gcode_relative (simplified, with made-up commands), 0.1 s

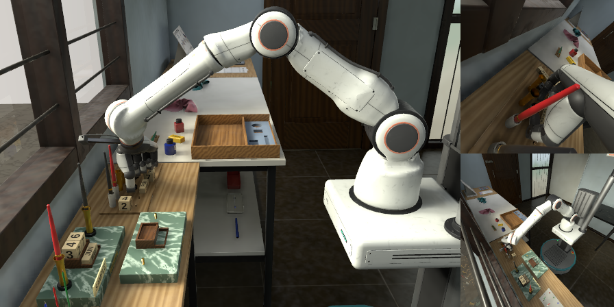R 728 -221 15, 0 -2 -100, 9 -100 2, 17, tips 24 40 155, 24 94 156, 9 62 104, -14 58 93, -31 56 84. Base. Camera 458 903 592, -2 -92 -39, -100 2 -1

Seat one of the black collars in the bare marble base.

G91 G1 X0.0 Y0.0 Z0.0 A0.0 B0.0 C0.0 S16.7
